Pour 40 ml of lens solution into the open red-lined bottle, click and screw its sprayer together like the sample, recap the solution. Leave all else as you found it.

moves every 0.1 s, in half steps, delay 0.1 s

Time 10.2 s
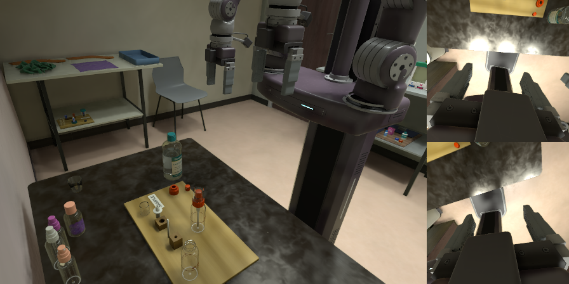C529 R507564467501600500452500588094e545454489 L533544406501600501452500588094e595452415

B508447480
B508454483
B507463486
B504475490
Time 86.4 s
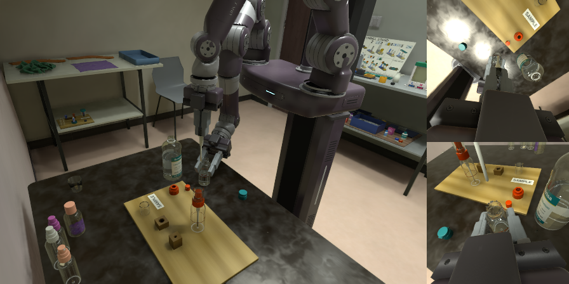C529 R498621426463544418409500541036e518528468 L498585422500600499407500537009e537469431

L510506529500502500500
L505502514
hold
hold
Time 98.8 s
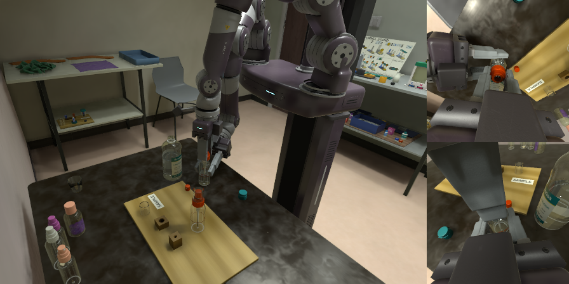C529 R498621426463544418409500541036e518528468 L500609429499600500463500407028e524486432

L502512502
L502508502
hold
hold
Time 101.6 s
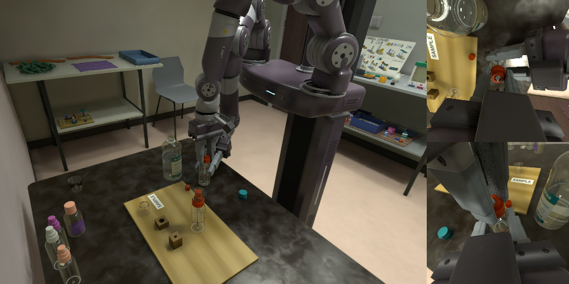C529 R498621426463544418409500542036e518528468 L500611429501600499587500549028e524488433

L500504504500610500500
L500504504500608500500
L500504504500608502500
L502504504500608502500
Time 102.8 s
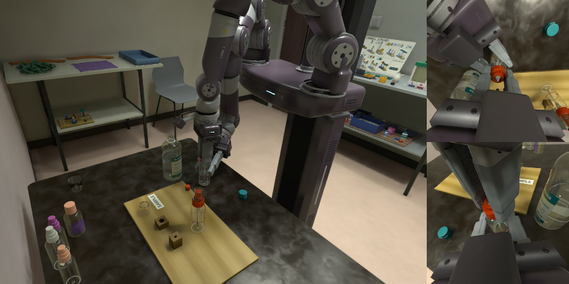C529 R498621426463543418409500541036e518528468 L500611429500600499536500407028e523488433

L502502502500500500500
hold
hold
hold
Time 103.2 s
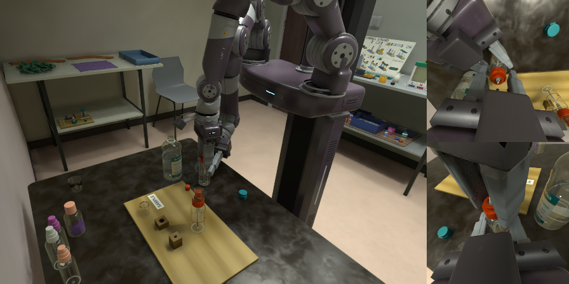C529 R498621426463544418409500541036e518528468 L500612429499600499535500406041e523489433

L500498502500488500500
L500498502500468500500
L500498500500442502500
L500498500502418502500
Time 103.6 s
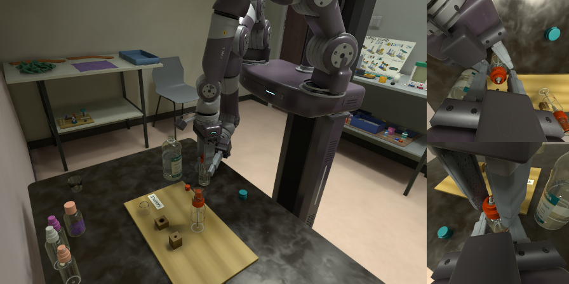C529 R498621426463544418409500541036e518528468 L500612429500600499545500411041e523489433

L502500502502404500500
L502500502500398500500
L502498502500398500500
L502498500502400500500
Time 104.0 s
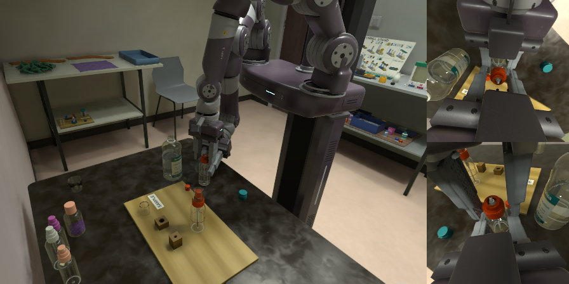C529 R498621426463544418409500541036e518528468 L500612429499600499592500461041e523489433

L500498500502400500500
L500498500500400500500
L500498502500398500500
L500500502502400500500
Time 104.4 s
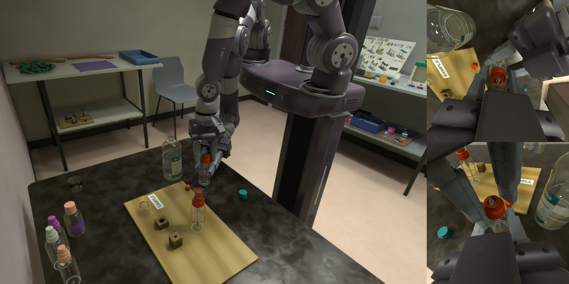C529 R498621426463544418409500541036e518528468 L500612429500600499594500535041e524489433

L502500500502400500500
L502498500502398500500
L502498502500398500500
L502498502500400500500
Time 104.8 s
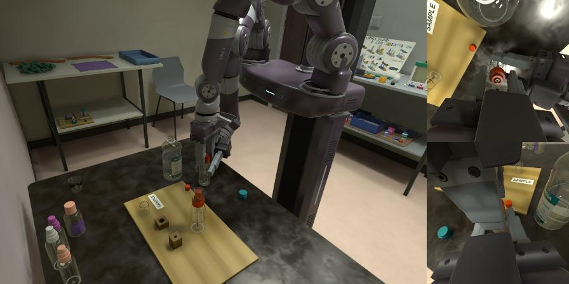C529 R498621426463544418409500541036e518528468 L500612429500600500543500590041e524489432

L500500500502400500500
L500500500502398500500
L502498500502398500500
L502498502500400500500
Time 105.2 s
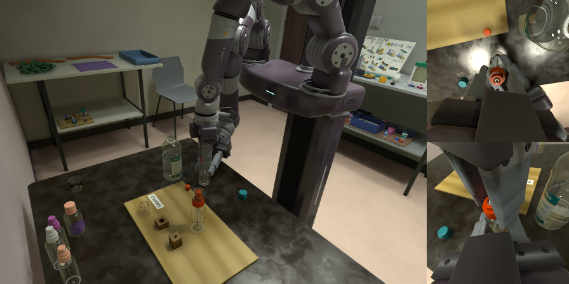C529 R498621426463544418409500541036e518528468 L500612429500600501467499594041e523489432

L500498502500400500500
L500498500502400500500
L502498500502422500500
L502500502500464500500
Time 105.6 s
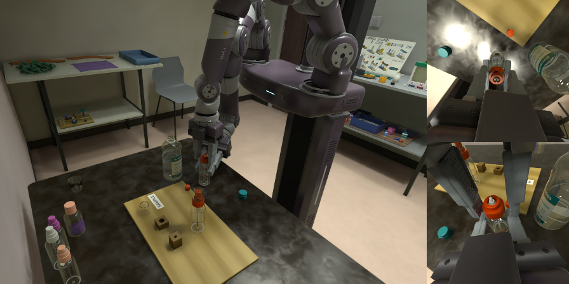C529 R498621426463544418409500541036e518528468 L500612429500600501411500545041e523489432

hold
hold
hold
L502498500500500500460
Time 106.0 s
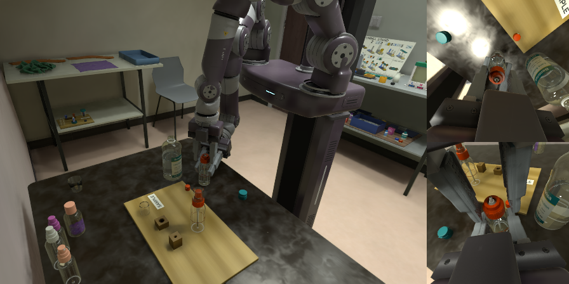C529 R498621426463544418409500541036e518528468 L500612429500600501405500530041e523489432

hold
hold
hold
hold
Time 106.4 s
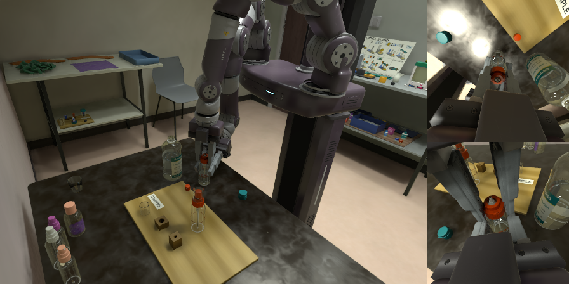C529 R498621426463544418409500541036e518528468 L500612429500600501405500530028e523489432

hold
hold
hold
L500498502500512502500
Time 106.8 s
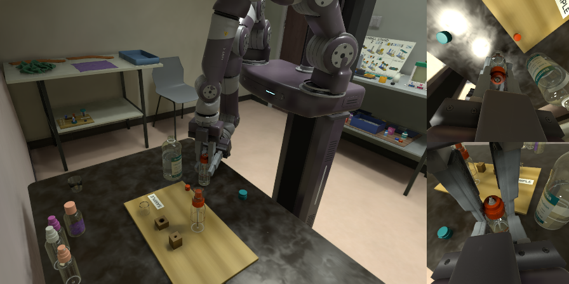C529 R498621426463544418409500541036e518528468 L500612429500600501405500530028e523489432

L500498502500532502500
L500498502498556500500
R502500500500500500500 L498498502498582500500
L498498502500596502500
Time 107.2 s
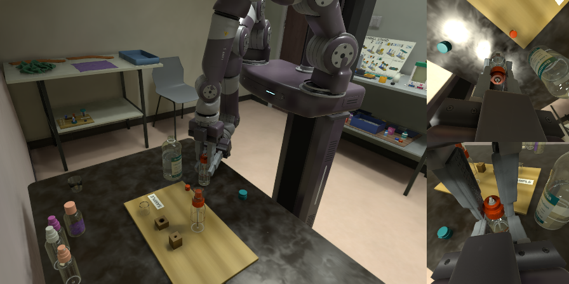C529 R498621426463544418409500541036e518528468 L500612429500600501415500552028e523489432

L500498502500600502500
L500498502500602502500
L498498502500602500500
L498498502498602500500
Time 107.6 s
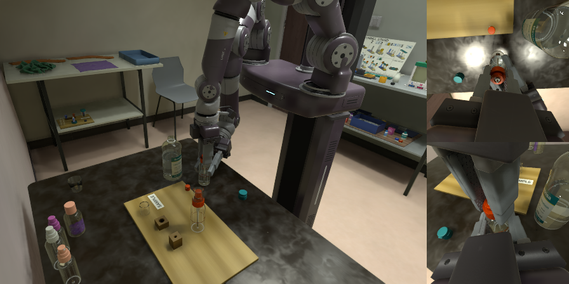C529 R498621426462544418409500542036e518528468 L500612429501600501472499596028e523489432

L500498502500602502500
L500498502500602502500
L500498502500602502500
L500498504500602500500
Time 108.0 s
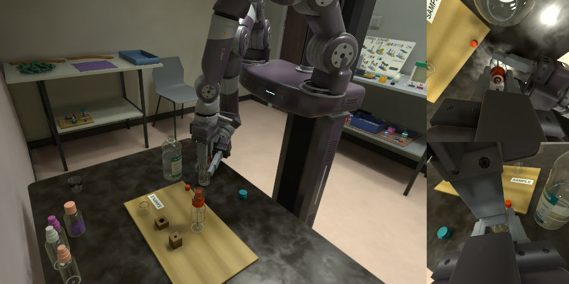C529 R498621426462544418409500542036e518528468 L500612429501600500547500588028e523489432

L500498504500602500500
L500498504500602502500
L500498502500600502500
L500498502500602500500
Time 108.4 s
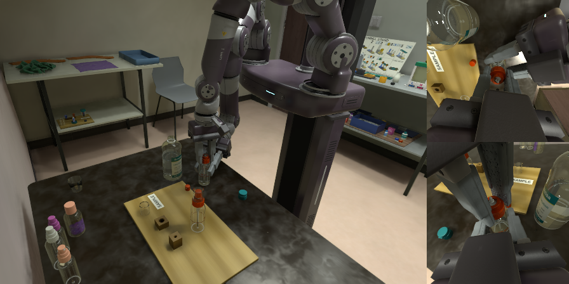C529 R498621426462543418409500542036e518528468 L500613429501600499595500531028e523489433

L500498502500602500500
L500498502500602502500
L502498502500600502500
L502498502500602500500
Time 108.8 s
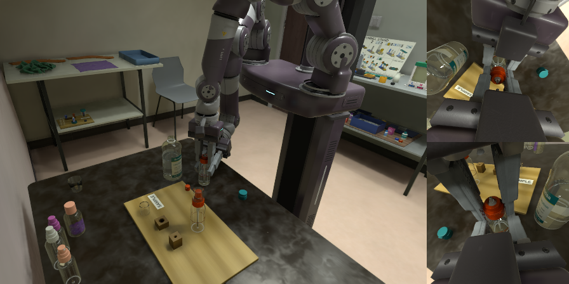C529 R498621426462544418409500542036e518528468 L500613429500600499590500456028e523489433

L500498502500602500500
L502498502500578500500
L502498502500536502500
R502500498 L502498502500512502500
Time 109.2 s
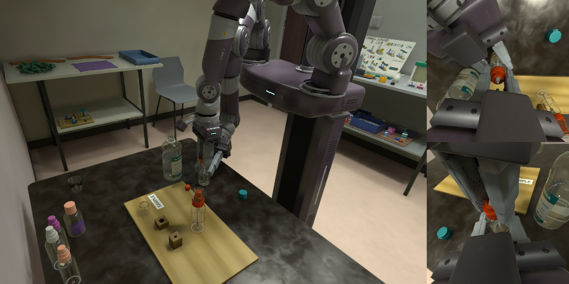C529 R498621426462544419409500542036e518528468 L500613429500600500541500409028e523489432

hold
hold
L502498502500504500512
hold
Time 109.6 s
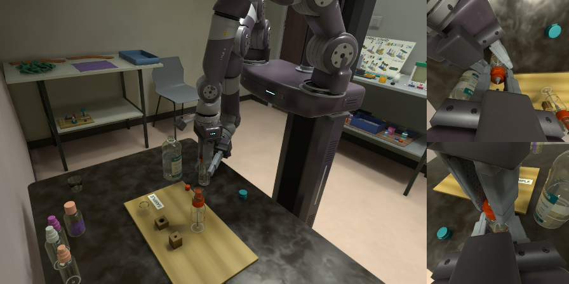C529 R498621426461544419410500543036e518528468 L500613429499600500538500407028e523489432

L502498502500502500500
hold
hold
L500498500
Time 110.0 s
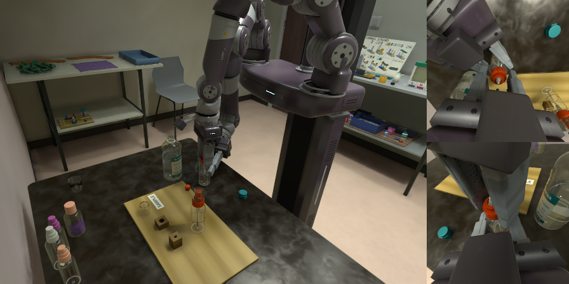C529 R498621426463544418409500541036e518528468 L500613429499600500536500407040e523489432

L500494500
L502484500
L502472500
L500460500500498500500
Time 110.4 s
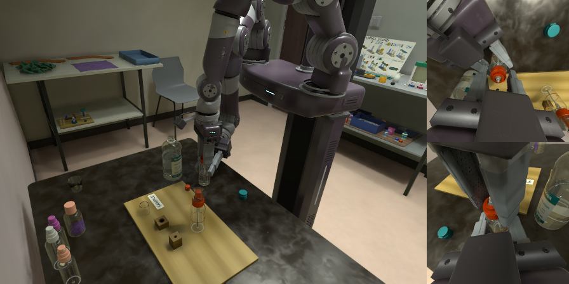C529 R498621426463544418409500541036e518528468 L500611429499600500536500407040e524488432

L494460496500490500500
L487476487500478500500
L479500479500464498500
L474526474500450498500
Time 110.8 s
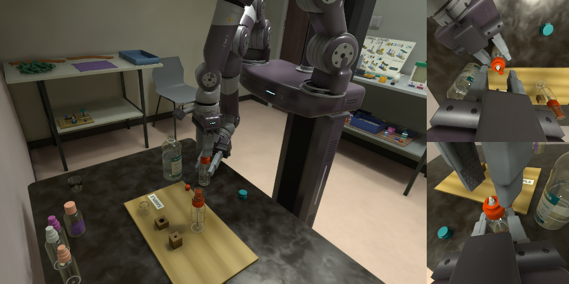C529 R498621426463544418409500541036e518528468 L498604427499600500544500410040e527483432

L468542472500440500500
L470548472500434502500
L476548476500430502500
L481544481500432500500
